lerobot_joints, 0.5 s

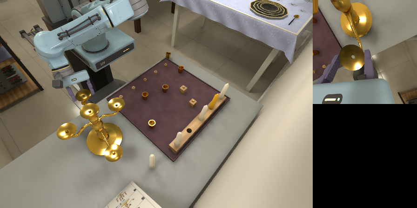R joints -10 64 -89 123 -51 -94 -72, 448 -317 158, 50 -15 -85, -29 -96 0, 60. Torso joints 480. Camera 942 -390 684, -39 42 -82, 72 70 2
{"j1.pos": -9.7, "j2.pos": 63.7, "j3.pos": -88.7, "j4.pos": 122.7, "j5.pos": -51.5, "j6.pos": -94.3, "j7.pos": -72.0, "grip.pos": 83, "t1.pos": 480.2}

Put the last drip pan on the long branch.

{"j1.pos": -7.3, "j2.pos": 65.2, "j3.pos": -85.9, "j4.pos": 121.2, "j5.pos": -50.0, "j6.pos": -93.4, "j7.pos": -73.2, "grip.pos": 69, "t1.pos": 480.2}
